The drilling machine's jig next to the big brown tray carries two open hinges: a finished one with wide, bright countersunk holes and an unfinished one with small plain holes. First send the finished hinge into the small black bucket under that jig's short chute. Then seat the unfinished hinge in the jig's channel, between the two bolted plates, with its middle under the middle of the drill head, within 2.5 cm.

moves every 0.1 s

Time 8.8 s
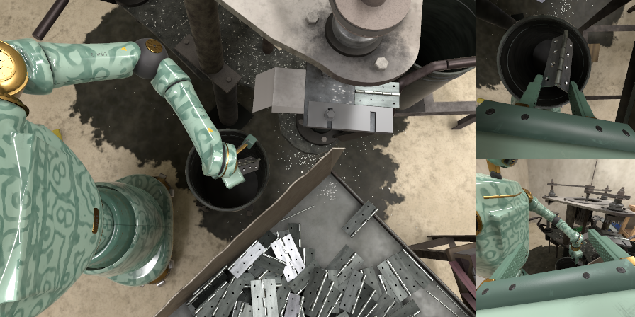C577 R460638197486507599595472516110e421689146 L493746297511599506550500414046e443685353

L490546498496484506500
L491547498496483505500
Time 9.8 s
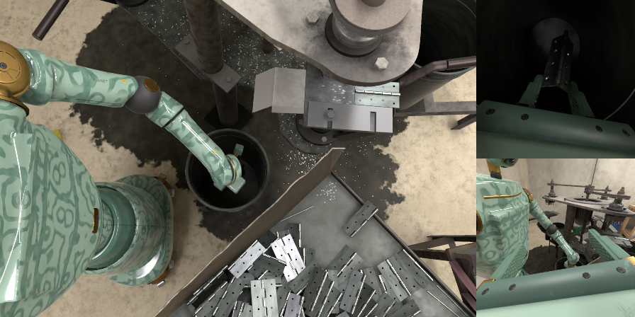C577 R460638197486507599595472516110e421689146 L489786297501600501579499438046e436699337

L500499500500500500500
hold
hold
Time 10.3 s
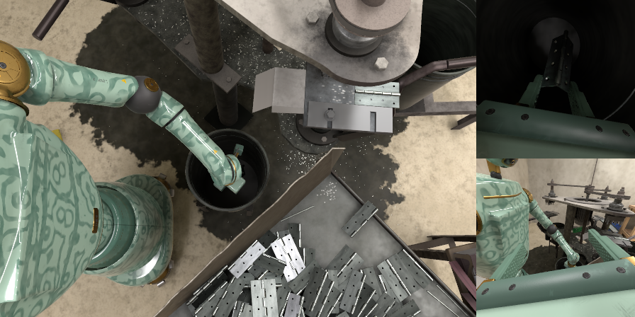C577 R460638197486507599595472516110e421689146 L489786296501600501579499438046e437698337

Le517483504
L499500500e517484502
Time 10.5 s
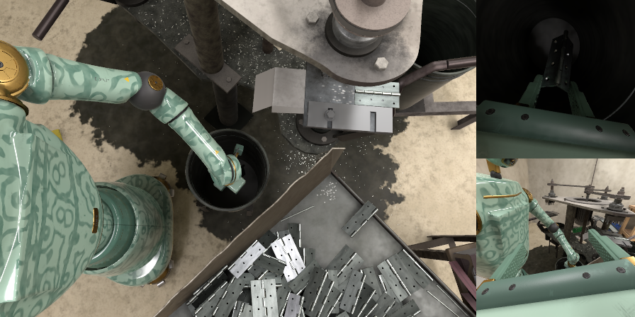C577 R460638197486507599595472516110e420689146 L489786296502600501579499438046e441695338

L498500500500500501500e516484500
Le516483498
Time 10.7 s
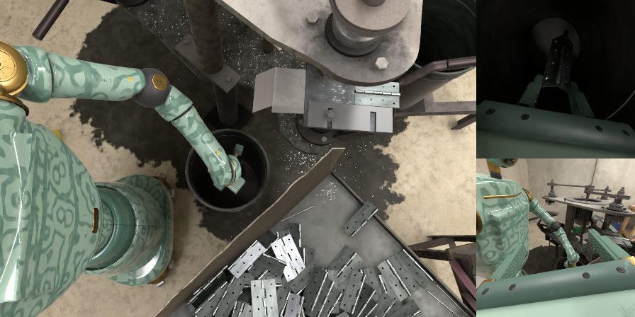C577 R460638197486507599595472516110e420689146 L489786296501600501579499438046e444691338

L499499500e516482497
L499499501e515483495
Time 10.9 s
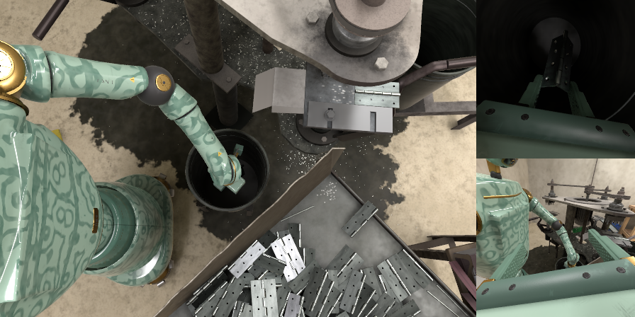C577 R460638197486507599595472516110e421689146 L489786296501600501579499438046e448688337

Le514483493
L500499501e512485493
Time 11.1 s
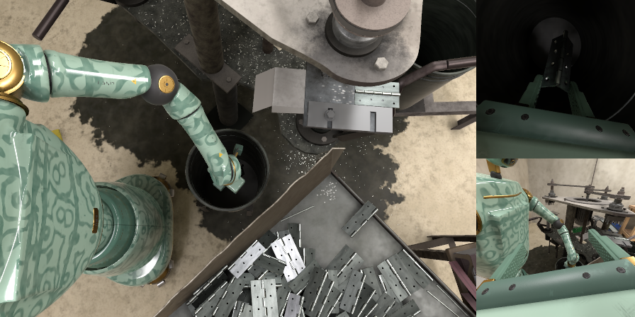C577 R460638197486507599595472516110e420689146 L489786296501600501579499438046e450684336

Le507492495
hold
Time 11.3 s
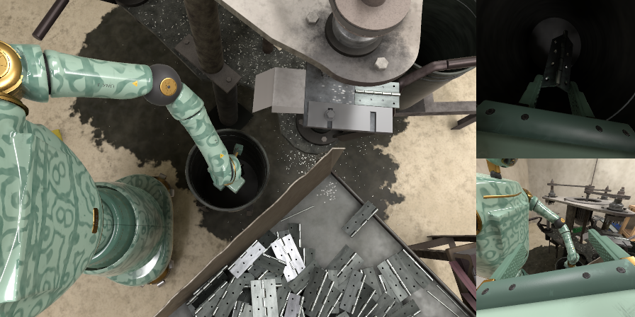C577 R460638197486507599595472516110e420689146 L489786296502600501579499438046e452682335

hold
hold
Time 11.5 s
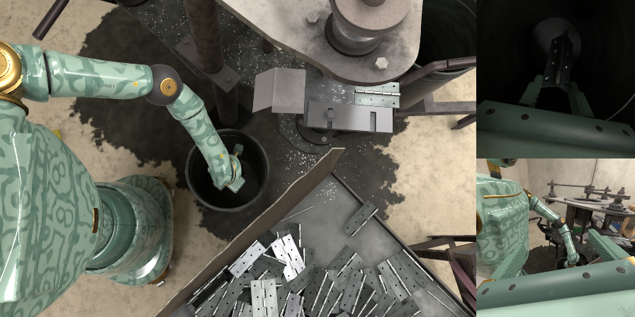C577 R460638197486507599595472516110e420689146 L489786296501600501579499438046e452682335

R500503500e498502497 L499503500e498507503
R501509500e494505492 L499509500e496518506
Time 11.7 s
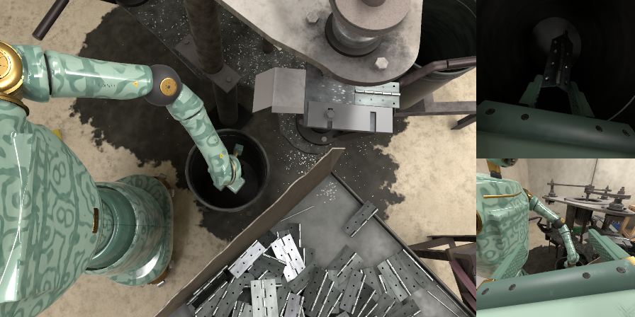C577 R460639197486507599595472516110e420689146 L489787296501600501579500438046e452683335

R501516500e493510489 L499516500e496527509
R501521500500500501500e493515489 L500522500500500500500e497532508
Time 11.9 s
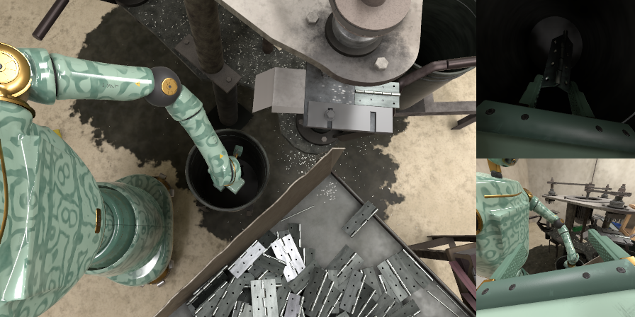C577 R460642197486507599595472516110e418691144 L489790296501600501579500438046e451689337

R501526500e492519492 L499527500e497535505
R500526500e493520494 L500525500e498532504
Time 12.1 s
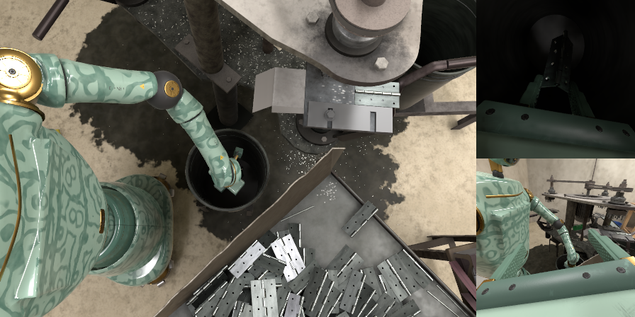C577 R461649197486507599595473516110e417695142 L488798297500600501579500438046e450696338

R499522499e496520496 L500522500500500500500e500528505
R499520500e499520496 L500519500e502526506
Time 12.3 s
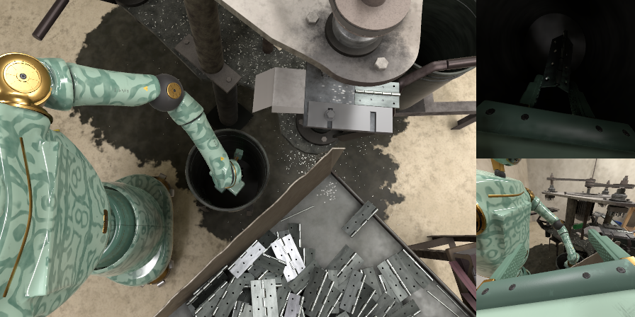C577 R461654197486507599595473516110e416699141 L489802297500600501579500438046e450702339

R500521500e500521497 L499520500e502527507
R500520500e500521497 L500520500e502527507
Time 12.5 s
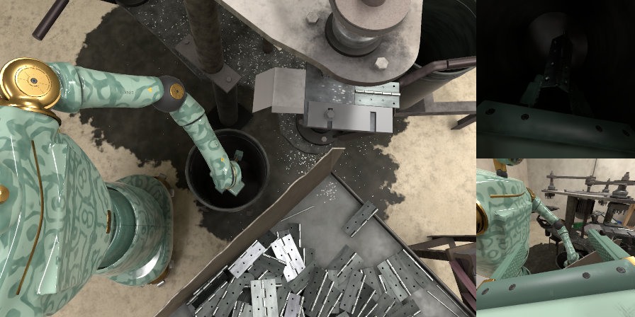C577 R461658197486507599595473516110e416703140 L488807297500600501579500438046e450708341

R499520500e500521498 L500520500e502527506
R499520500e501521498 L500520500e502525506
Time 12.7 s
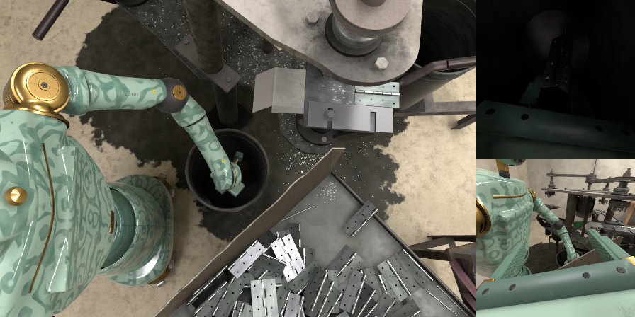C577 R461663197486507599595473516110e416708140 L489811297500600501579500438046e450713342

R499519500e501522499 L500519500e503525507
R500518500e502522499 L500518500e502525507
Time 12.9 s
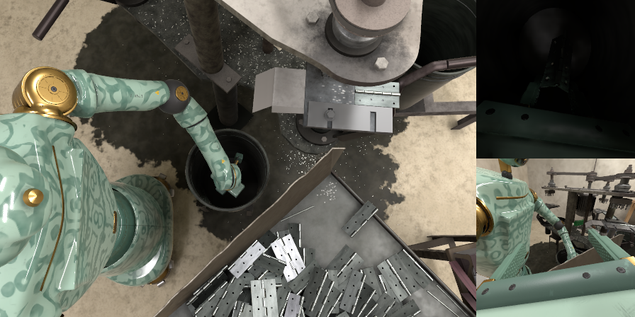C577 R461667197486507599595473516110e416712139 L488815296500600501579500438046e451719343

R499519500e501522499 L501518500e501526506
R498519500e501522499 L500519500e501526506
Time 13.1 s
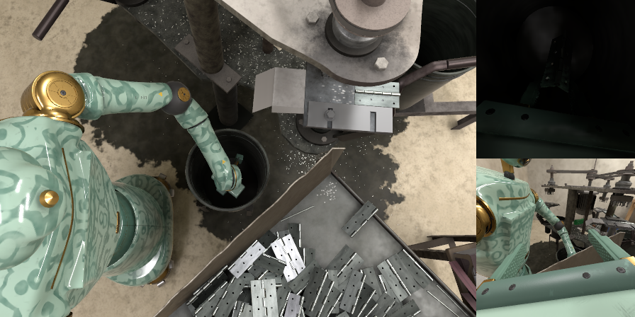C577 R461670197486507599595473516110e417717139 L488819297500600501579500438046e451724345

R498517500e502522499 L501516500500500499500e501526508
R498512500501500499500e505520499 L501511500e501524510
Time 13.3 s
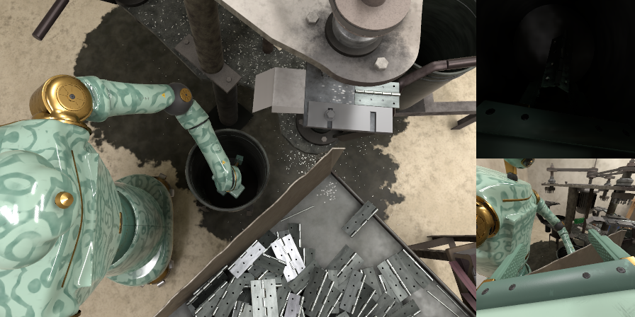C577 R460675197486507599595473516110e417722139 L489823296501600501579500438046e451730346

R498505500e504511499 L502504500500500499500e499515507
Le498506502
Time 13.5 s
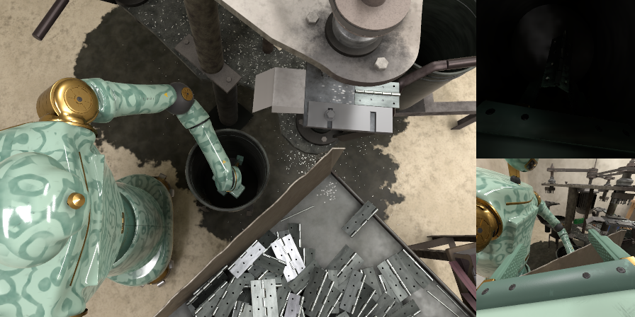C577 R460676197486506599595472515110e418725139 L489824297501600501579500439046e451734348

R498499500
hold
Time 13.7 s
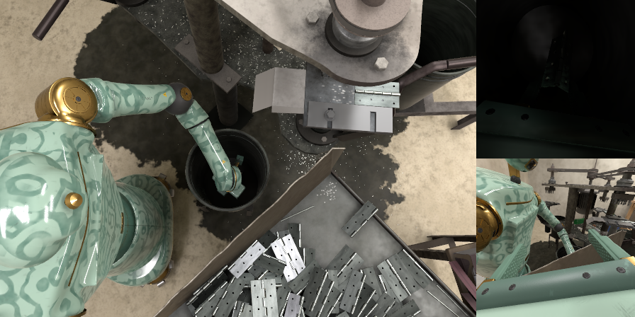C577 R460675197486506599595472515110e418725139 L489823296501600501579499438046e451734348

hold
hold
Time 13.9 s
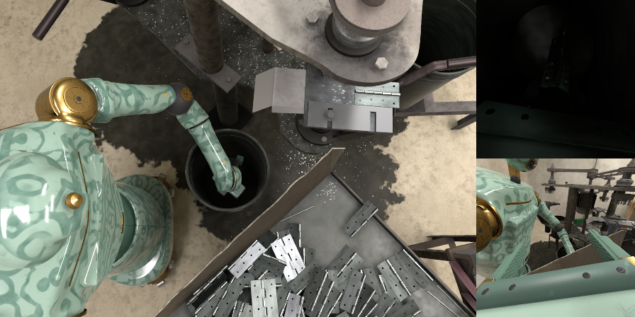C577 R460675197486506599595472515110e418725139 L489824296501600501579500438046e451734348

Le506495500
L499500500e514487499
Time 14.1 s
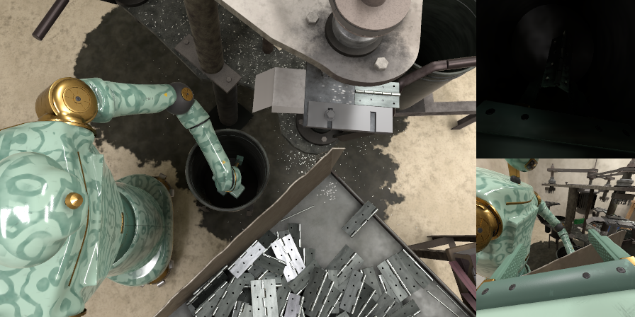C577 R460675197486506599595472515110e418725139 L489824296501600501579500438046e452733348

Le519482498
Le520480496
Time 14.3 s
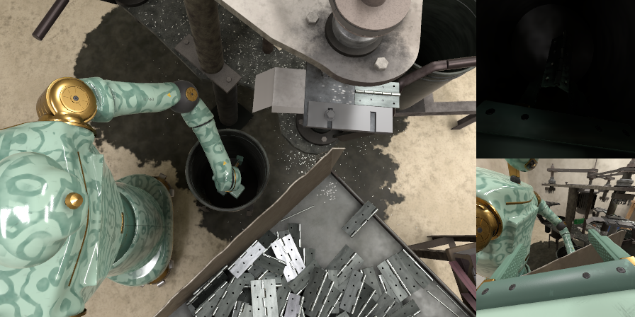C577 R460675197486506599595472515110e418725139 L489824296502600501579499438046e456729348

L499499501e520480494
L499499501e520480492
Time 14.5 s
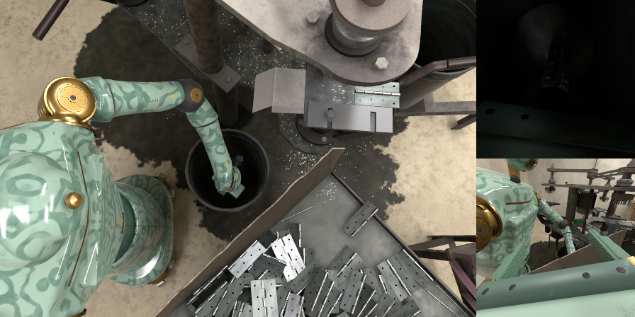C577 R460676197486506599595472515110e418725139 L489823296502600501579499438046e460725347

L499500501e519481490
Le516483488
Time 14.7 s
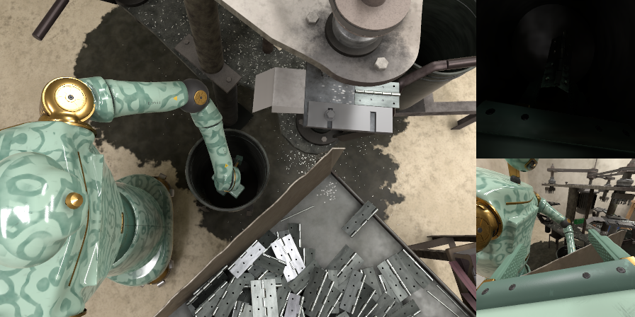C577 R460676197486506599595472515110e418725139 L489824296502600500579499438046e464721345

L500499501
hold
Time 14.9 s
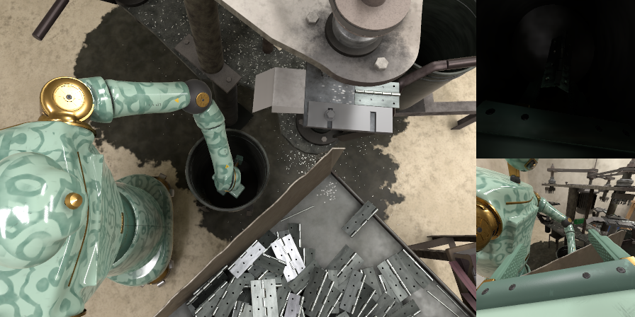C577 R460675197486506599595472515110e418724139 L489824296502600500579499438046e466718343

hold
hold
L500499500501500500500
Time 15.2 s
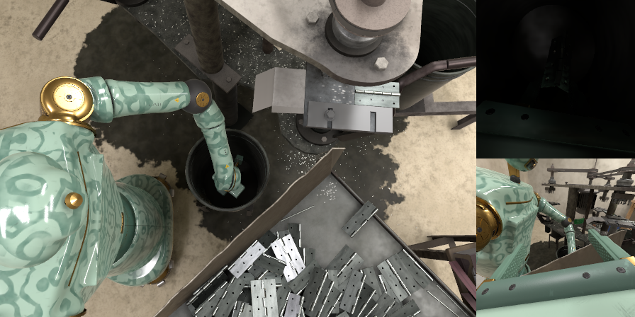C577 R460676197486506599595472515110e418725139 L489824297501600500579499438046e466719343

L500502501501500500506
L500511502
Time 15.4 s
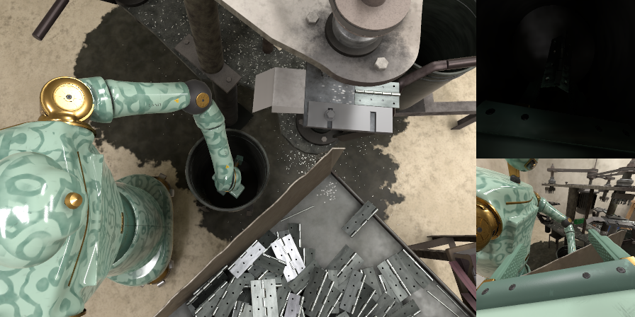C577 R460676197486506599595472515110e418725139 L489824297501600501579500438046e466719343

L501519502
L501520502
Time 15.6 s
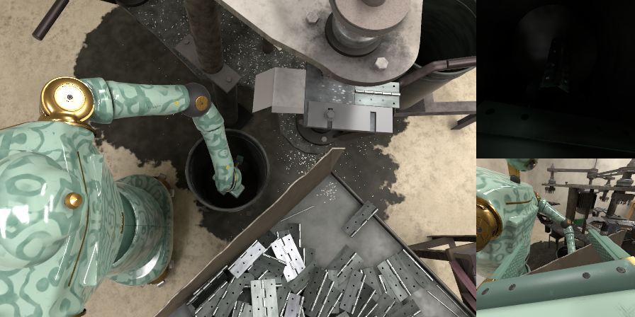C577 R460676197486506599595472515110e418725139 L489828297501600501579500438046e465722341

L500518501502500499500
L498516498
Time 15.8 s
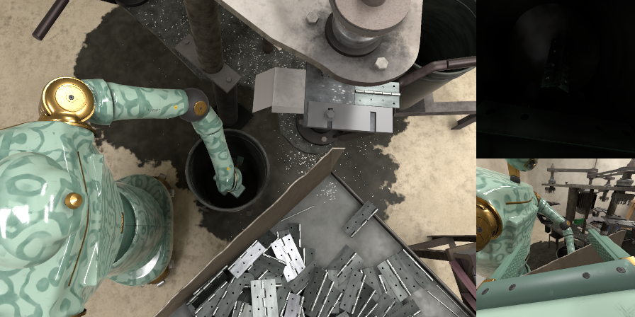C577 R460676197486506599595472515110e418724139 L490832298501600502579500438046e463724339

L495514495
L493515494500500500500
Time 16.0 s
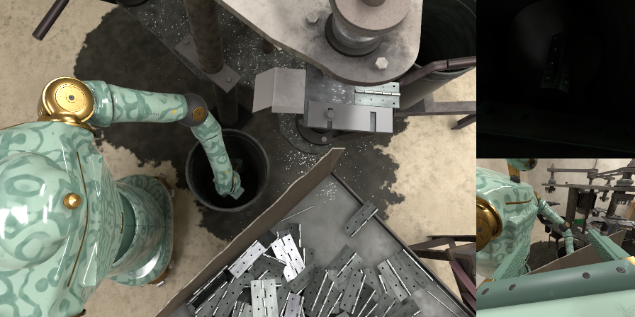C577 R460676197486506599595472515110e418724139 L489835296503600503579500438047e462726336

L493514494e496509488
L495509496
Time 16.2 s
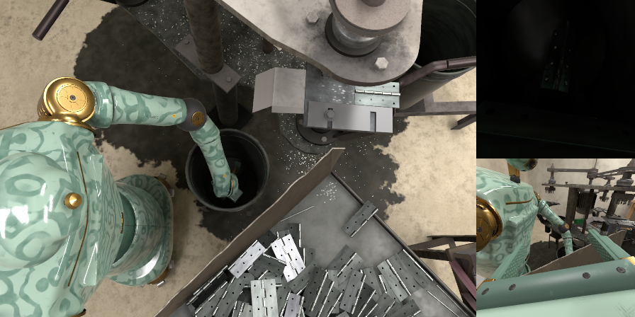C577 R460676197486506599595472515110e418725139 L488837295503600504579500438047e461728333

hold
R499499501
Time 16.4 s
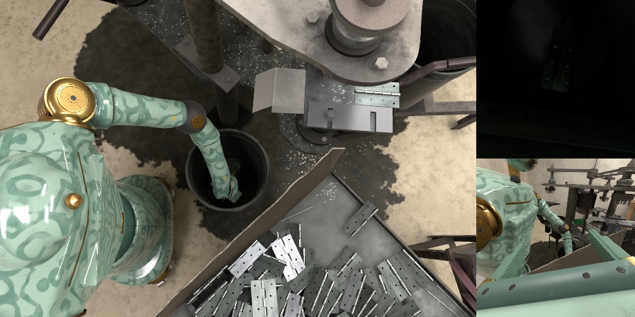C577 R460676197486506599595472515110e418725139 L488838294503600504579500438046e461729332

hold
L498502501
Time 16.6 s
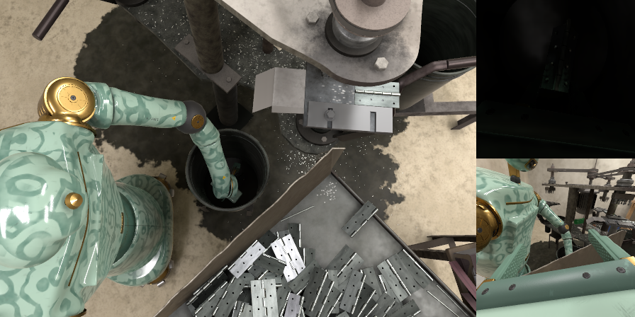C577 R460675197486506599595472515110e418725139 L488838294503600504579500438046e461729332

L498508501498499501500
L499513501497499502500
